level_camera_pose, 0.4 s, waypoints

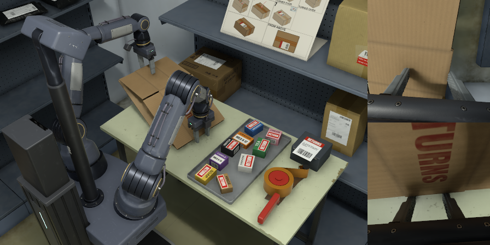R 15 1206 1284, 1 100 -1, 75 0 66, 50. L -221 1037 1574, 5 100 -5, -66 7 75, 71. Base. Camera 1218, -3 66 75, 100 5 0
R504801571501600499575500566050 L445759644505600495434507575071 B500500500

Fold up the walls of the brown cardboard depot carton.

R492801585484597519576500566050 L453739634503600496435505575070
